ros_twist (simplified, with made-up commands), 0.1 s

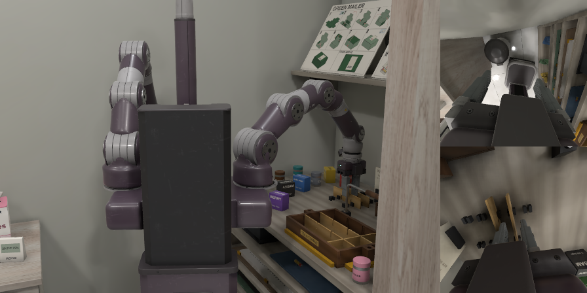R 391 -572 45, 0 1 -100, -34 94 1, 30. L 431 162 133, 0 0 -100, 0 -100 0, 94. Base. Camera -1270 -67 605, 97 -2 -22, -2 -100 -1

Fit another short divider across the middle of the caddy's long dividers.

right_twist: {linear: {x: -0.006, y: 0.001, z: -0.039}, angular: {x: -0.05, y: 0.04, z: 0.00}}
right_gripper: {position: 0.030}
left_twist: {linear: {x: 0.000, y: 0.000, z: 0.000}, angular: {x: 0.00, y: 0.00, z: 0.00}}
left_gripper: {position: 0.094}
cmd_vel: {linear: {x: 0.000, y: 0.000}, angular: {z: 0.00}}
